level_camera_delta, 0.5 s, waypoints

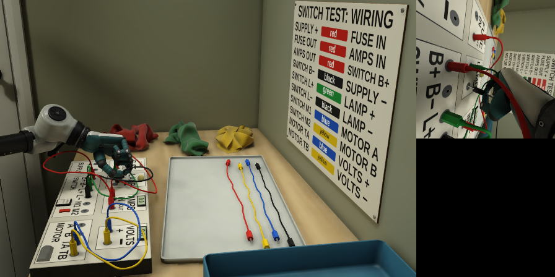R -208 436 1018, 58 66 -47, 63 0 78, 0, tips 17 37 106, 19 52 108, 7 45 63, -10 43 56, -22 42 51. Base. Camera 503, 0 31 95, 100 0 0

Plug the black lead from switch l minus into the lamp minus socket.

R491494505496500496501t501510495i503489493m500499500r500500500l501499500 B500500500
